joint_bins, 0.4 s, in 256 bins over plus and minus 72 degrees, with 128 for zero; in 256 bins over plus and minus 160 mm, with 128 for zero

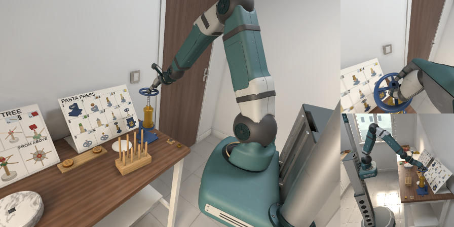R joints 30 22 117 -13 56, 601 -274 1186, 63 21 -75, 32 -95 0, 13, tips 14 27 124, 15 65 125, 7 45 63. Torso joints 792. Base. Camera 78 519 1528, 39 -80 -45, -88 -47 8

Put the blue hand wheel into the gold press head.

128 130 128 125 128 0 128 128 128 128 128 128 128 128 128 128 128 128 128
